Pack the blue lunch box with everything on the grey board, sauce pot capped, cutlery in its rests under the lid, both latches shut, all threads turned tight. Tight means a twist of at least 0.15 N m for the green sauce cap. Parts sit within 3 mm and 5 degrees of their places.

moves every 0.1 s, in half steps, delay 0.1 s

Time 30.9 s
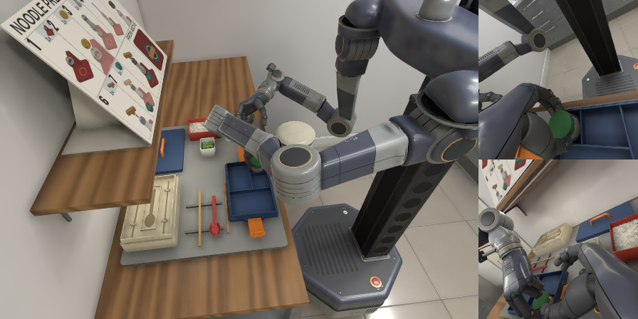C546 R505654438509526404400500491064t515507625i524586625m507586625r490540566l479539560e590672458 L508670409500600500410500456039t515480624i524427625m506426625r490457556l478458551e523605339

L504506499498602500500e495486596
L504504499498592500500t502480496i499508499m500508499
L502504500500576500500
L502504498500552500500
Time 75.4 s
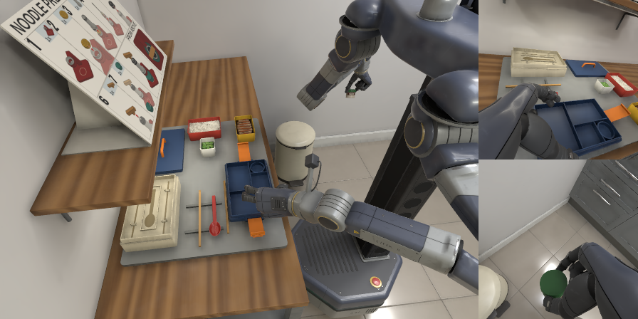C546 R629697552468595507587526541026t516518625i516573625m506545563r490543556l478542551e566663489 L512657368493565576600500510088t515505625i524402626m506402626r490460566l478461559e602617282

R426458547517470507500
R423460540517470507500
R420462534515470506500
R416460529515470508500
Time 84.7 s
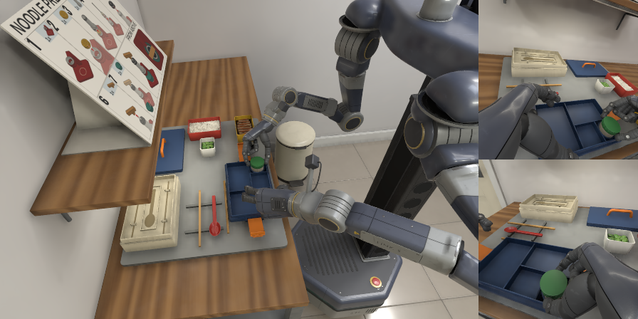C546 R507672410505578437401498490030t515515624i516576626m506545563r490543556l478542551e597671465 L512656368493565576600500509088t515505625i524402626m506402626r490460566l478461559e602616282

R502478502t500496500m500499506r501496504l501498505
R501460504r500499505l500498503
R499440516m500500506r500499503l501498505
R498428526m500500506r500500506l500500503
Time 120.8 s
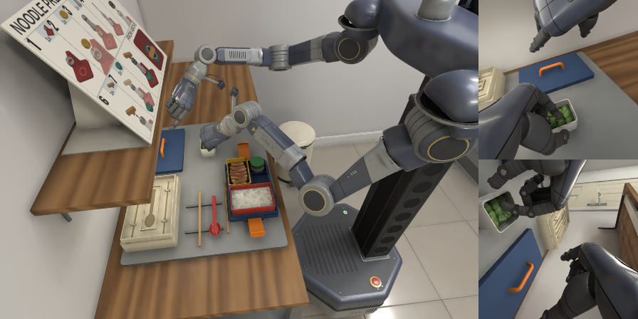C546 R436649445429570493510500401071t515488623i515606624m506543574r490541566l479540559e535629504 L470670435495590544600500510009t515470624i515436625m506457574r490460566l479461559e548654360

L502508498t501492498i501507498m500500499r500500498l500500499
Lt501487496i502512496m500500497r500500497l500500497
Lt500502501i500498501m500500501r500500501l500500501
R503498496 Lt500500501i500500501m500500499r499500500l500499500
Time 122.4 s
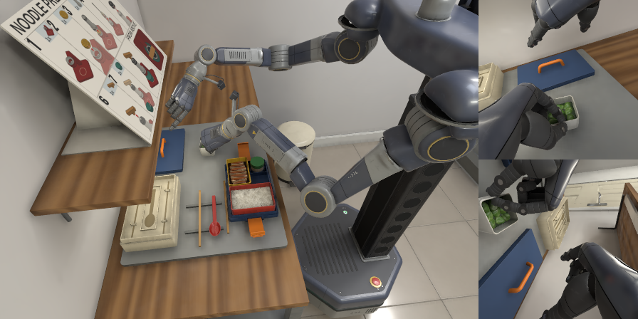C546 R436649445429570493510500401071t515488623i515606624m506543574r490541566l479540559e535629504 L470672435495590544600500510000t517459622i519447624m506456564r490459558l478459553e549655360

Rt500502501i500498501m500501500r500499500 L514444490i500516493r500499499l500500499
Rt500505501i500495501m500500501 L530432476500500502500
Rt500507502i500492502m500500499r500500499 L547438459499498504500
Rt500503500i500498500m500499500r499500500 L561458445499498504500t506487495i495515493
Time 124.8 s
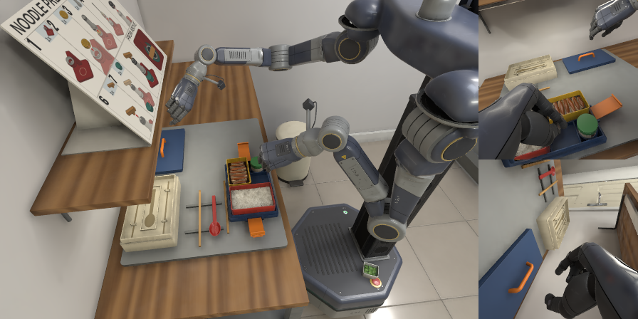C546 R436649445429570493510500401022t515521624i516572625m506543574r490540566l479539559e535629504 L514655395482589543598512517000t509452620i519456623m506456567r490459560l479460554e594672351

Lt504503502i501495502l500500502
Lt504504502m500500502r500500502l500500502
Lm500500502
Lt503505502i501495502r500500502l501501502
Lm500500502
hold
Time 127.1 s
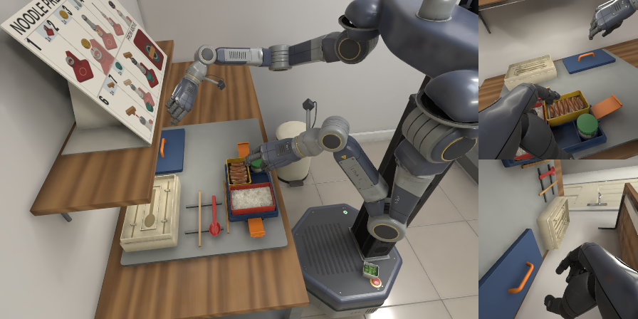C546 R436649445429570493510500401024t515520624i515574625m506543574r490540566l479539559e535629504 L514655395482589543598512517096t514512623i525395625m506394625r491460566l479461560e594672351

Lt500497501i499501500m500504500
R516494503501502496500t500502500i500498500 L505498481500498500500t501496502i499504501
R535488508502506488500t500508499i501492499m500500498r500501498l500501499 L510494453502496500500t501495502m500501500
R551482512501510480500t500505500i500496500m499500500r500501500l500500501 L514492425502492498500t501494501i499507501m500505500
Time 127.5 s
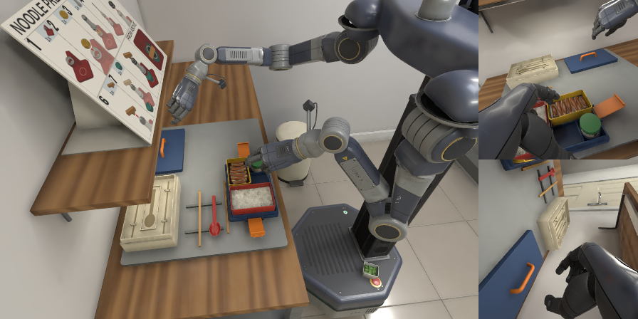C546 R438649445431572494509500400023t515521624i515573625m506543574r490540566l479539559e535629505 L515655392482589543598511518096t514510624i524397625m506397625r491460566l479461560e595672351

R560480516502512476500i500496500m500500501 L517490404503490496500t500494500
R564478518502514474500t500502501i500498501m500500501r500500501e517474531 L517490393503490496500i500505500
R564474518500516474500t500503500i500496500e515470531 L518490389503488496500t500496500i500503500m500505500
R562470516498518471500t500504500i500496500 L518490389503488496500t500497501i500501500m500503500
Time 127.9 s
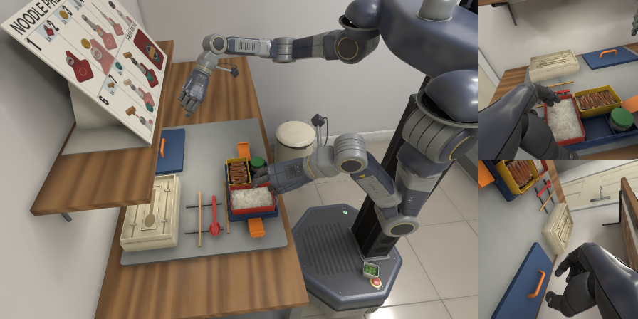C546 R451645450445583501499500400015t515526624i515568625m506543574r490541566l478539560e539625511 L518653371481588543596509525085t515503624i524404626m506402625r491460566l479461560e601672354

R561466514498520471500t500502500l501500499 L517490391500488498500t500489501i500505500m500506500r499500498l500500498
R557462513496522473500t501507498i501493498m500500499r500500499l501501498 L517490391500490498500t500496500i500501500m500501500r499500500l501500500
R553458512496524473500t500502499i500497499m500501500r500499500l500500499 L518490389503490496500t500490500i500504500m500504500r500500498l500500498
R547454510496524475500t500508498i501492498m500500498r500500498l500500499e504462515 L520492390503488496500t500505499i500498500m500499500r500500501l500500501
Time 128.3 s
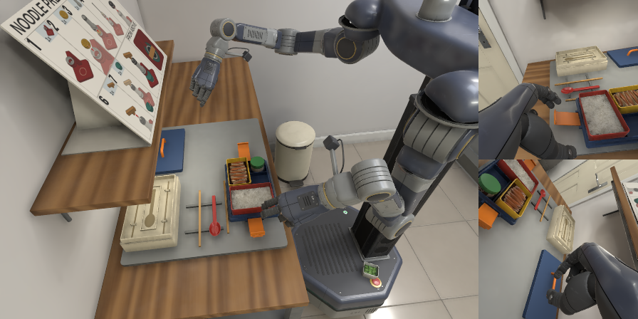C546 R465638453464593506483500401007t516531623i516562624m506543574r490541566l479539559e542619516 L522650347478588543594507534074t515495625i523407626m506406625r490460565l479461559e596672353

R543452509494526477500t499499501i499501501m500500501r500500501l500500501e506460515 L521496392503488496500
R541452509492528476500t500505499i500495499m500500498r500500498l500500499 L527502395503490496500
R539450508491528478500t500495501i499505501m500500501r500500501l500500501 L533510396503490496500
R537450508491526478500t500497501m500500501 L542524403503490496500
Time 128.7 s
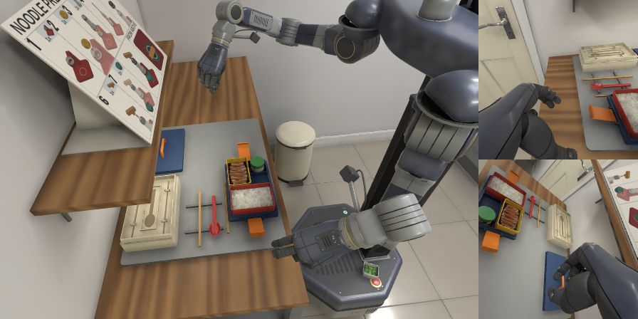C546 R475628455483598507463500407002t515534623i516559624m506543573r490540565l479539559e544611520 L527650323477587543591503542079t515500624i524406626m506406625r490460566l478461560e588671345

R537450508491526478500 L552540413502490498500
R533458507491524482500 L560554431502492498500
R527468506492518487500i500501501e511480510 L567566450502494498500
R517480505495512491500 L570576469500496498500
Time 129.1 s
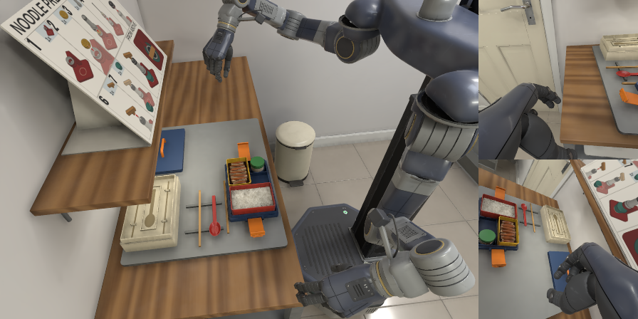C546 R483618457498600501446500416008t515530624i515563625m506543574r490540566l478539560e546606522 L538660306475586544588501547080t515500624i524406626m506406625r490460566l478461560e589671344

L571582485
L569584501
L567586513
L566586519500502498500
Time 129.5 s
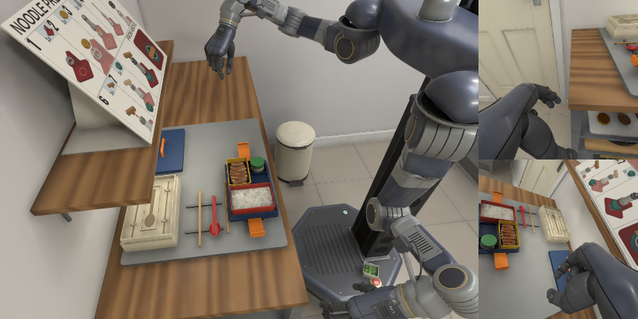C546 R484616457500600500443500418009t515530624i515564626m506543574r490540566l478539560e547604523 L553678303475586544587500549080t515500624i524406626m506406625r490460566l478461560e595673355

L566586521500504498500
L565586523
L567584523498502500500
L567584527498504500500
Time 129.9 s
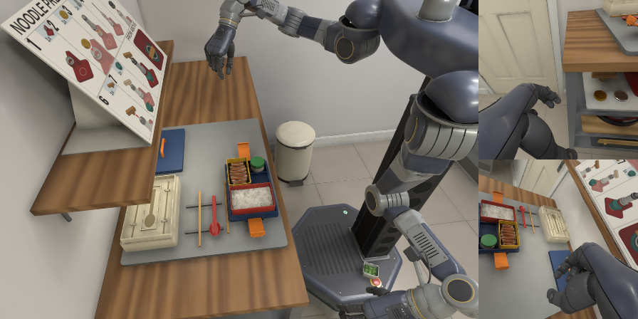C546 R484616457500600500443500418009t515530624i515564626m506543574r490540566l478539560e547604523 L568698308476586544588500547080t515500624i524406626m506406625r490460566l478461560e598671368

L566582529500506500500
L566580533500510500500
L567578537500512500500e489496502
L568574543500514498500e488498498
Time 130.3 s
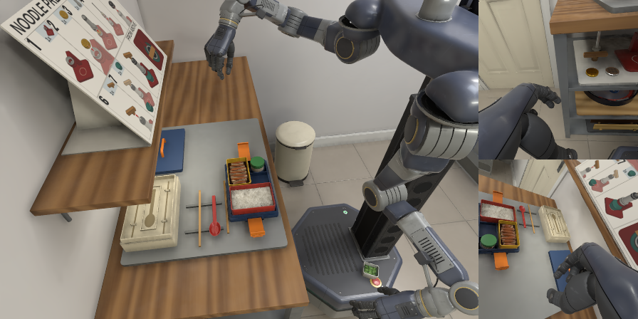C546 R484616457500600500443500418009t515530624i515564626m506543574r490540566l478539560e547604523 L582716316478586546591501542080t515500624i524406626m506406625r490460566l478461560e598670372

L567570547498516498500e491502494
L566564555498520500500
L565558561500522500500
L564552567500526498500
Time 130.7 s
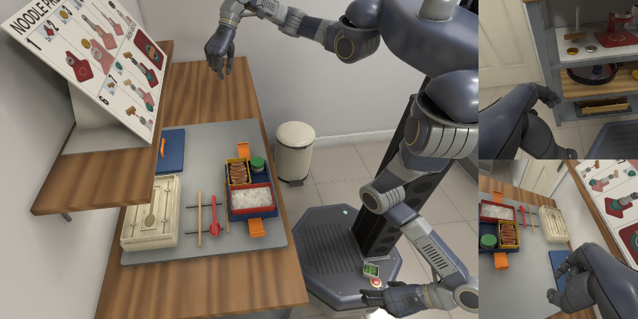C546 R484616457500600500443500418009t515530624i515564626m506543574r490540566l478539560e547604523 L597731327484587548595501530080t515500624i524406626m506406625r490460566l478461560e596670371

L563544573500530498500
L560536580500534500500
L557528584500538500500
L555522586500540498500
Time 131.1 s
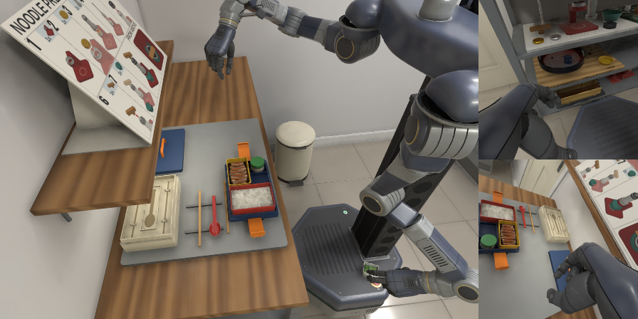C546 R484616457500600500443500418009t515530624i515564626m506543574r490540566l478539560e547604523 L611740345495586550600501508080t515500624i524406626m506406625r490460566l478461560e596671370

L555520588498538498500
L553520587500538500500
L553520587500538500500e520484542
L545522574500532500500
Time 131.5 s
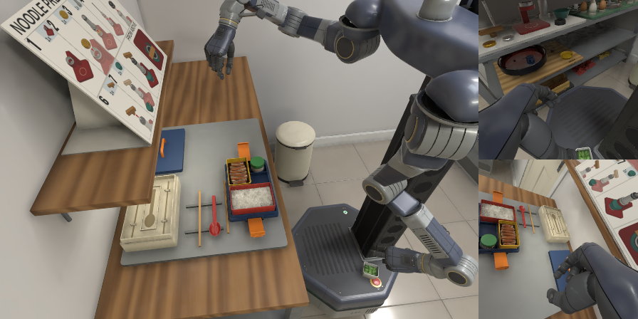C546 R484616458500600500443500418009t515530624i515564626m506543574r490540566l478539560e547604523 L623745364511587549598500478080t515500624i524406626m506406625r490460566l478461560e600668378

L532526554500524500500
L520520529500514500500
hold
L502502500
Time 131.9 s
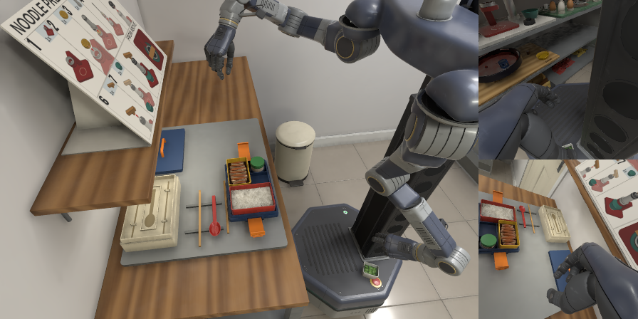C546 R484616458500600500443500418009t515530624i515564626m506543574r490540566l478539560e547603523 L629749375518587547593500464080t515500624i524406626m506406625r490460566l478461560e603666384

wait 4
R504496499
hold
hold
hold
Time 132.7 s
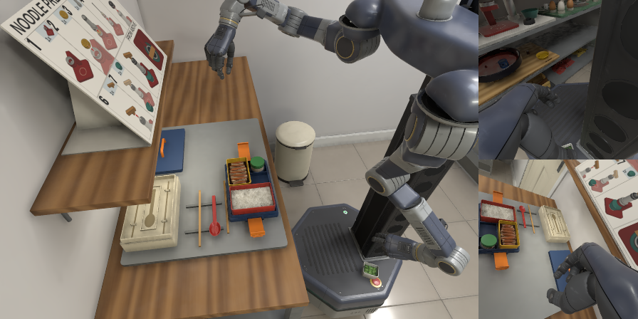C546 R484616458500600500443500418009t515530624i515564626m506543574r490540566l478539560e547603523 L629749374518587547593500464080t515500624i524406626m506406625r490460566l478461560e603666384

R502502498 L500502498
R502510498e500512500 L500510498e500512500
R502520498e500524500 L502522500e500524502
R502530498e500534500 L502532500e500534502
R502538498e500540500 L502542500e500540498
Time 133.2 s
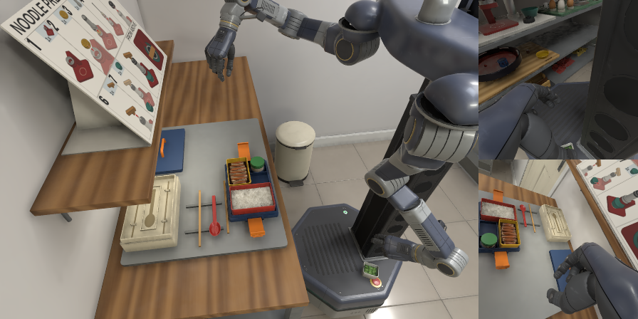C546 R484619458500600500443500418009t515530624i515564626m506543574r490540566l478539560e547606523 L629752374518587547593500464080t515500624i524406626m506406625r490460566l478461560e603669384

R503548496e502548500 L502550498e501544494
R503550496e502550500 L500550498e501544494
R502544498e502544500 L500544498e500542498
R502538498e502540500 L502540498e500540500
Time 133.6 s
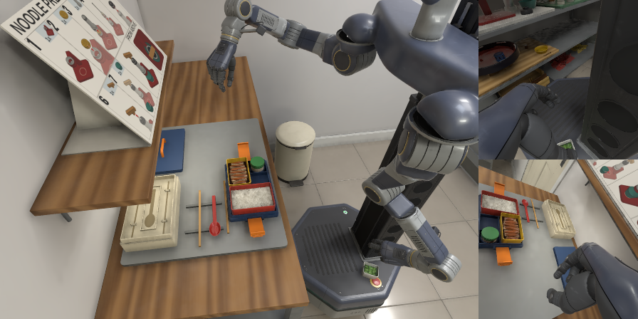C546 R484629457500600500443500418009t515530624i515564626m506543574r490540566l478539560e547616523 L629762374518587547593500464080t515500624i524406626m506406625r490460566l478461560e603678383

R502538498e500540500 L502540500e500540500
R504538499e502542500 L500542500e500540500
R504536499e500540500 L500540498e500540502
R502538498e500540500 L500540498e500540502
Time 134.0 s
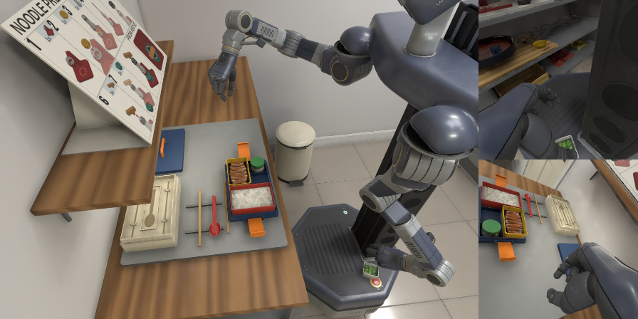C546 R484639457500600500443500418009t515530624i515564626m506543574r490540566l478539560e547625523 L629772375518587547593500464080t515500624i524406626m506406625r490460566l478461560e603687383

R502540498e500542500 L502540500e500540500
R502536498e500540500 L502538500e500540502
R502538498e500540500 L500542498e500542500
R502540498e500542500 L500542500e500542500
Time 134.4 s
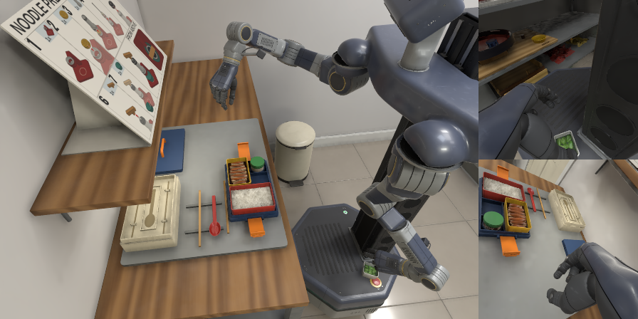C546 R484647457500600500443500418009t515530624i515564626m506543574r490540566l478539560e547634523 L629780374518587547593500464080t515500624i524406626m506406625r490460566l478461560e603696383

R502540498e502542500 L502542498e500540500
R502540498e502540500 L502540500e500540500
R502538498e500540500 L500538500e500540502
R502536498e500540500 L500538500e500540502
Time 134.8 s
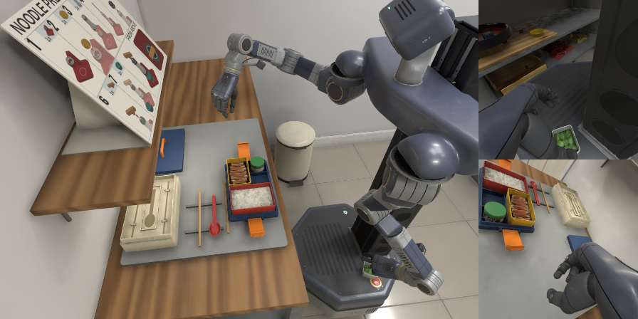C546 R484657457500600500443500418009t515530624i515564626m506543574r490540566l478539560e547643523 L629790374518587547593500464080t515500624i524406626m506406625r490460566l478461560e603705383

R502536498e500538500 L502538498e500540500
R502530498e500534500 L502534498e499538504
R502520498e498526500 L500524498e499532508
R502510498 L500512500e499518506
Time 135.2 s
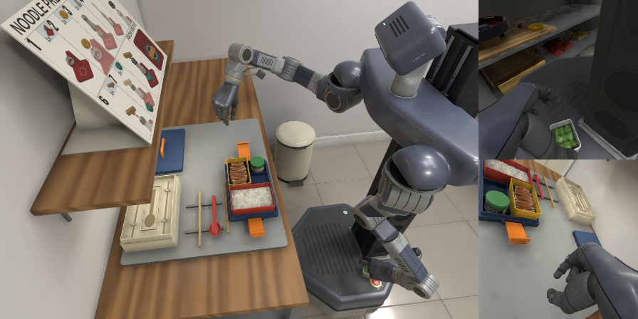C546 R484665457500600500443500418009t515530624i515564626m506543574r490540566l478539560e547652523 L629798374518587547593500464080t515500624i524406626m506406625r490460566l478461560e603714383

hold
hold
hold
hold
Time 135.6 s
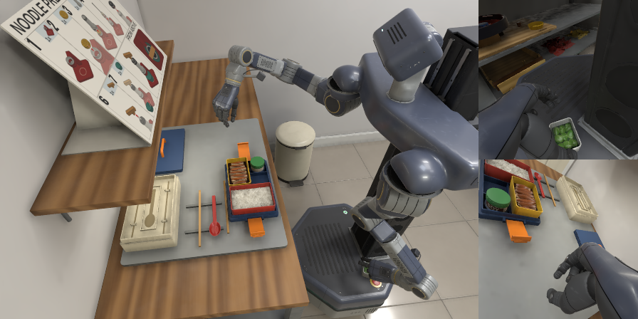C546 R484666457500600500443500418009t515530624i515564626m506543574r490540566l478539560e547653523 L629799374518587547593500464080t515500624i524406626m506406625r490460566l478461560e603716384

L502504498
L502520498500502500500
L500540500
L500548500500502500500
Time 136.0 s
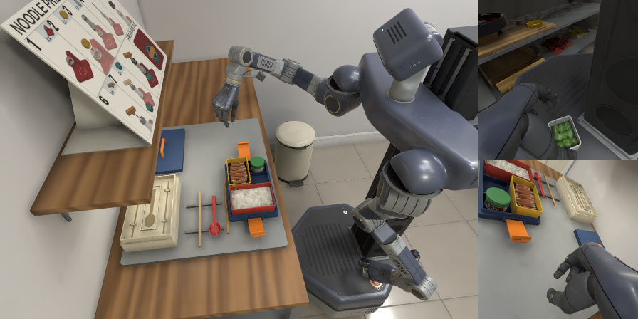C546 R484666457500600500443500418009t515530624i515564626m506543574r490540566l478539560e547653523 L630802374518587546593500463080t515500624i524406626m506406625r490460566l478461560e603716383

L500548500t500498500i500503500m500503500
L500544498t500494501i500501500m500502500
L500536498t500498500i500502500m500503500
L500520500t500494500i500501500m500502500l501500499
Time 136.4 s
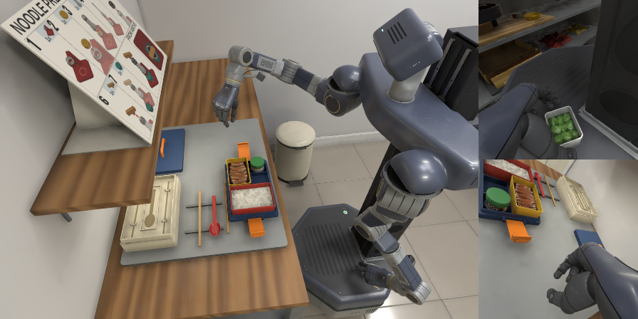C546 R484666457500600500443500418009t515530624i515564626m506543574r490540566l478539560e547653523 L629812375518587547593500463075t515497625i523407626m506408625r490460566l478461560e604719376

Lt500501500m500501500l501500500
Lt500502500
Lt500496500i500503500m500504500
Lt500489500i500511500m500512500
Lm500512500
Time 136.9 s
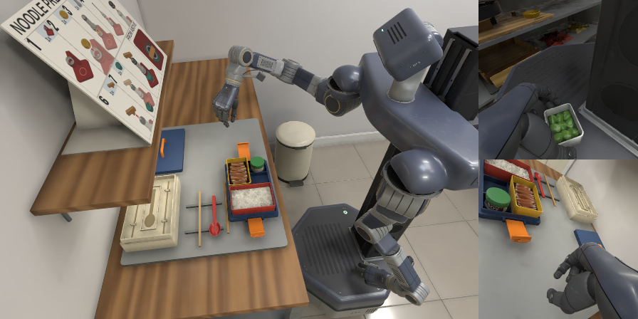C546 R484666457500600500443500418009t515530624i515564626m506543574r490540566l478539560e547653523 L629814375519587546593500463072t515496625i523409626m506409625r490460566l479461560e605719374

Lt500491500i500510500m500510500
Lt500498500i500498500m500501500
Lt501490499i500501500m500503499r500500498l500500498
Lt501482498i500504499m500506498r500500497
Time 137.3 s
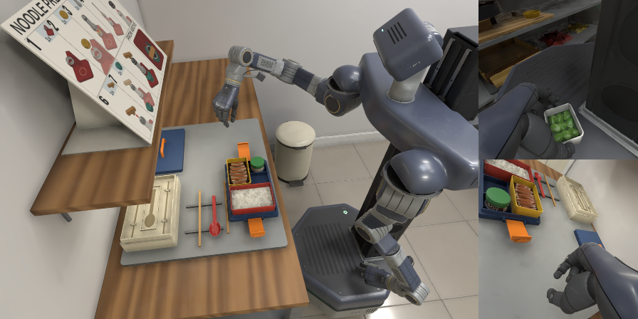C546 R484666457500600500443500418009t515530624i515564626m506543574r490540566l478539560e547653523 L629814375519587546593500463059t515490625i524416626m506417626r490460566l479461560e605719374

Lt501481498i499507500m500509498l501500497
Lt500481498i499510499m500512498r500500497
Lr500500497l501499497
Li500510499m500512498
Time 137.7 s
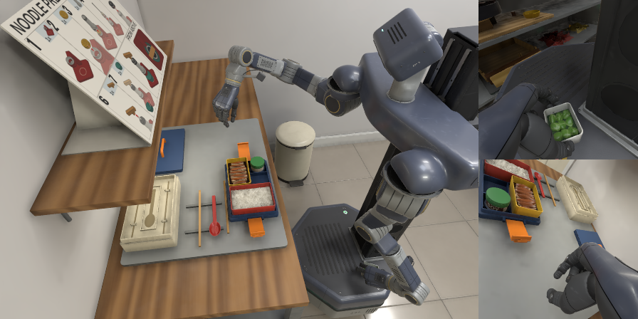C546 R484666457500600500443500418009t515530624i515564626m506543574r490540566l478539560e547653523 L629814375519587546593500463056t515488625i523416626m506417625r490460562l479461557e605719374

Lt501480497r500500497l500500498
Lr500499497l500500498
hold
Lr500499498l500499498
hold
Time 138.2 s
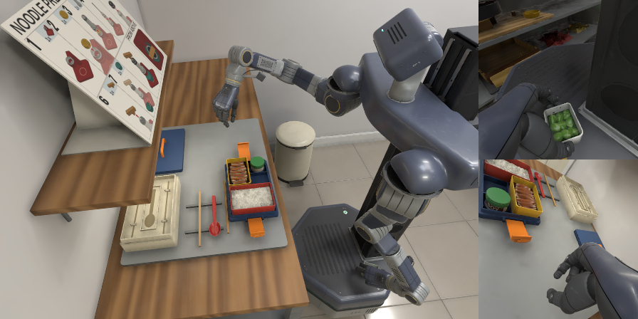C546 R484666457500600500443500418009t515530624i515564626m506543574r490540566l478539560e547653523 L629814375519587546593500463056t515488625i524417625m506417625r490459558l479459553e605719374

L500502500r500499498l500499498
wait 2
L500500500r499499499
R502492498e500494500 L500494500e495496495
R502482498e500484500 L500484500e495486493
R502472498e502474500 L500474500e499474496
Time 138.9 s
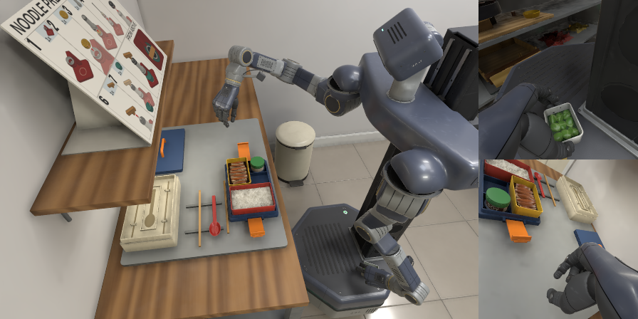C546 R484666457500600500443500418009t515530624i515564626m506543574r490540566l478539560e547653523 L629813375519587546593500463056t515488625i524417625m506418625r490458556l478459551e604719374

R502464498e502466500 L502464500e502464500
R502454500e500458500 L502456500e499458504
R502446500e498452500 L500448500e496456510
R502448498e498454500 L500450500e497458508
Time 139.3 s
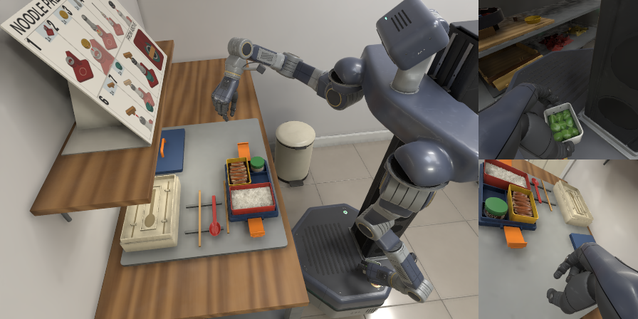C546 R484658457500600500443500418009t515530624i515564626m506543574r490540566l478539560e547645523 L629806375519587546593500463056t515488625i524417625m506418625r490458556l478459551e604711374

R502454498e498458500 L500456500e500460502
R502458498e500460500 L500460498e500460500
R502462498e502462500 L500462498e500460498
R502462498e502462500 L500460500e500460498
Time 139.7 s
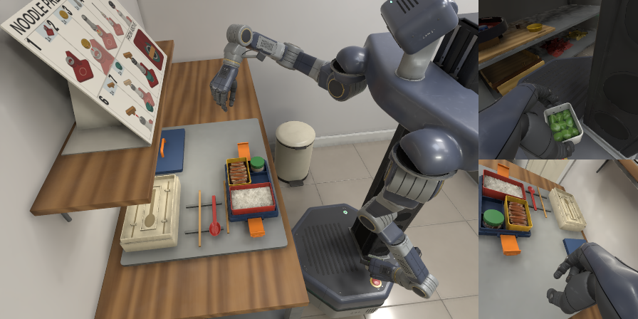C546 R484647457500600500443500418009t515530624i515564626m506543574r490540566l478539560e546635523 L629795375519587546593500463056t515488625i524417625m506418625r490458556l478459551e604702375

R502458498e500460500 L500458500e500458498
R502456498e500458500 L502458500e500458498
R502456498e502458500 L502460498e500458498
R502458498e502460500 L500460498e500460500
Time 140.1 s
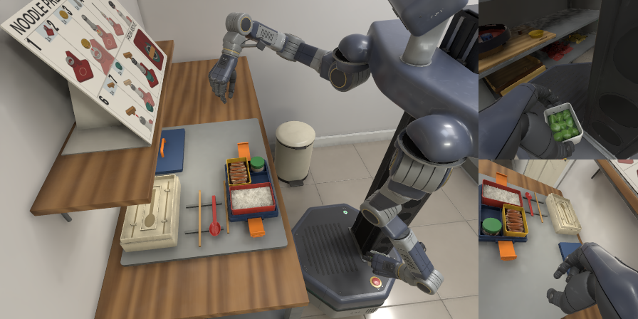C546 R484638457500600500443500418009t515530624i515564626m506543574r490540566l478539560e546626523 L629786375519587546593500463056t515488625i524417625m506418625r490458556l478459551e604693375

R502458498e502460500 L500460500e500460502
R502460498e502462500 L502460500e500460500
R502458500e500462500 L502460500e500460500
R502458498e500462500 L500460498e500460500
